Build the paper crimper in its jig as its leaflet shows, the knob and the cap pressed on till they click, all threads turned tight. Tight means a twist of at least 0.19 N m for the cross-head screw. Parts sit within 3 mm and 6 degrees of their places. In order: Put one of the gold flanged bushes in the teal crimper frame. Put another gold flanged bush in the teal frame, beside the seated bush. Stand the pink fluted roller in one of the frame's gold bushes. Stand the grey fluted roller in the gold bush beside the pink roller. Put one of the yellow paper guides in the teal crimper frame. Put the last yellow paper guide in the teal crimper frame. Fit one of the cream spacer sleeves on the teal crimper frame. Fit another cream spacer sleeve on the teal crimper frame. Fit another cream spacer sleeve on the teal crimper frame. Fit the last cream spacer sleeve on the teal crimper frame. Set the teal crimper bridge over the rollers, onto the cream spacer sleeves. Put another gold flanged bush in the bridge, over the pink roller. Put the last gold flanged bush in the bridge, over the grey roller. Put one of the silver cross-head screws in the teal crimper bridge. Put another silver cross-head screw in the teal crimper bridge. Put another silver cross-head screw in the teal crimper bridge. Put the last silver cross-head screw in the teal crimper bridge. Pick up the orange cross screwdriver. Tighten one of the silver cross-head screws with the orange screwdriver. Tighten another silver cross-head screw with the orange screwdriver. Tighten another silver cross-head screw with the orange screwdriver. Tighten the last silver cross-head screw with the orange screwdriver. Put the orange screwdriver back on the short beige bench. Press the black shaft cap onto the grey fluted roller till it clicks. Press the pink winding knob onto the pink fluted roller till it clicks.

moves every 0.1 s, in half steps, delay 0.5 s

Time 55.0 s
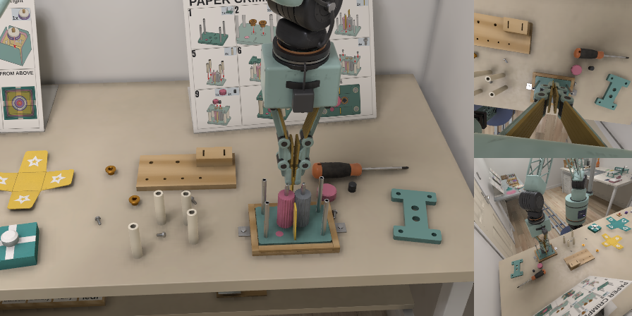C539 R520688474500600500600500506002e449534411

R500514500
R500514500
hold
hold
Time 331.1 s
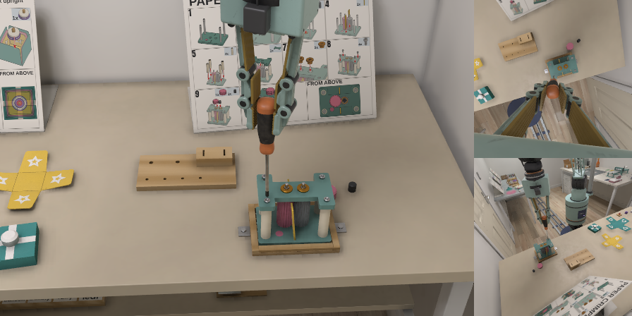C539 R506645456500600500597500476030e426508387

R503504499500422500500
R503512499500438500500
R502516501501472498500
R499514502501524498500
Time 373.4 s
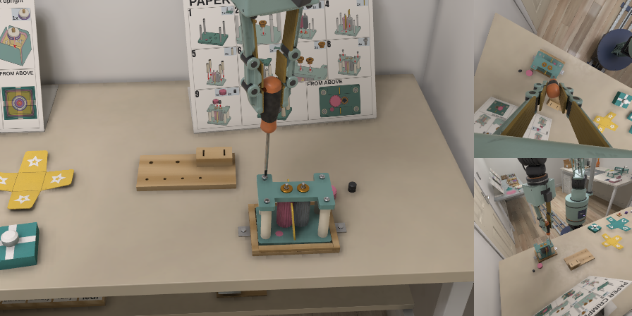C539 R508646473500600500415500448031e430514398

R498500499499414502500
R497500498499416502500
R498500499500416500500
R497498498500416500500
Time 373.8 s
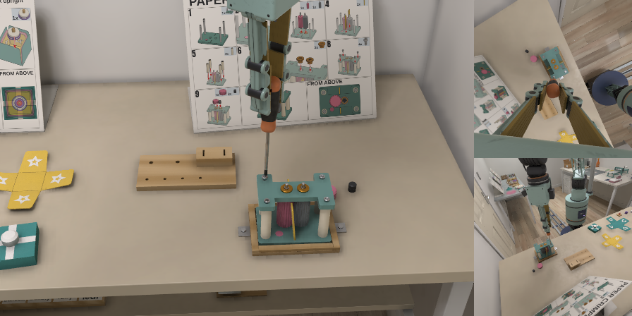C539 R507646473500600500460500408031e429514397

R499498497500414500500
R499500497500414500500
R499500497500414500500
R499500497500416500500
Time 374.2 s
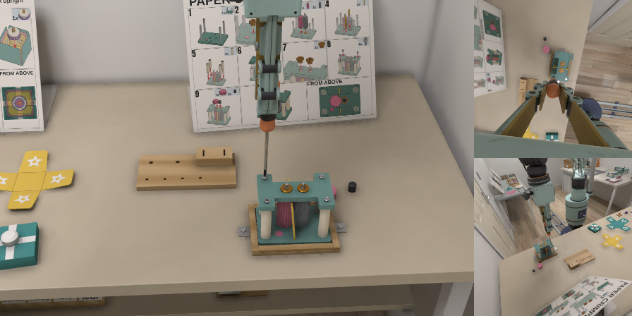C539 R506646473500600500520500402031e429514397

R499500497500416500500
R499500497500414500500
R499500497500414500500
R502500497500416500500
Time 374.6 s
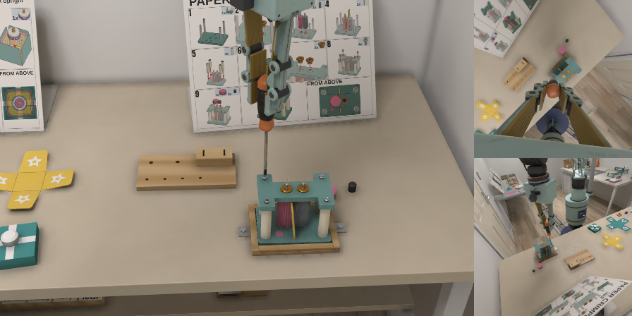C539 R506646472500600500574500432031e429514397

R502500497500416500500
R501500498500414500500
R501500498500414500500
R503500499500414500500
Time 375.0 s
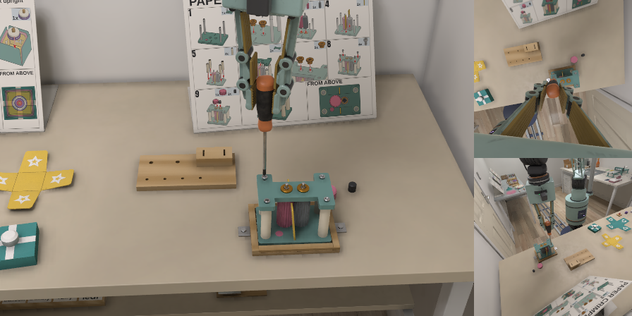C539 R506646472500600500599500487031e429513397

R503500499500420500500
R503506499500436500500
R501512498500462500500
R500512500500514500500
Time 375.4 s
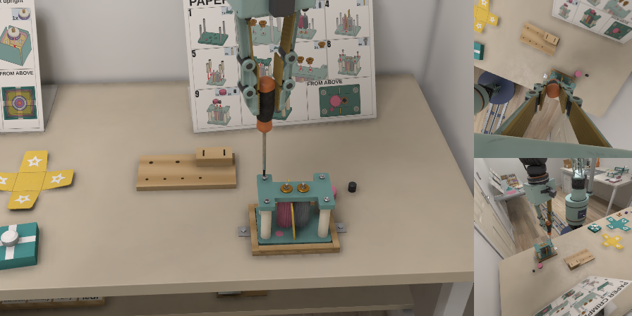C539 R506646471500600500588500547031e429513396

R497508501500560500500
R496508502500582500500
R496508502500586500500
R499508502502586501500
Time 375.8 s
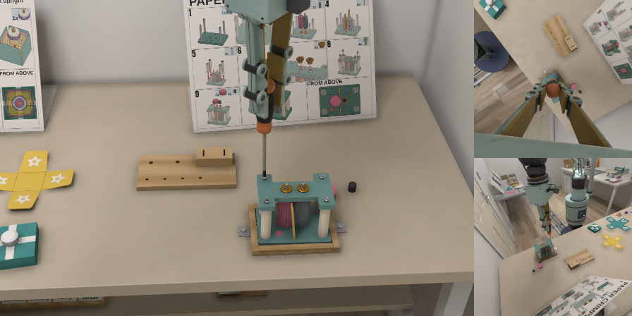C539 R507647471500600500559500581031e429514397

R499508502501586503500
R499508502501586503500
R498508503500586500500
R498508503500586500500
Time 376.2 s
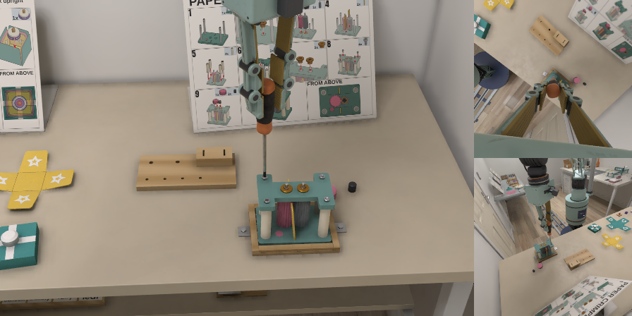C539 R506647471501600500590499544031e429513397

R498508503501586503500
R501508503501586503500
R501508503502586501500
R501508503502586501500
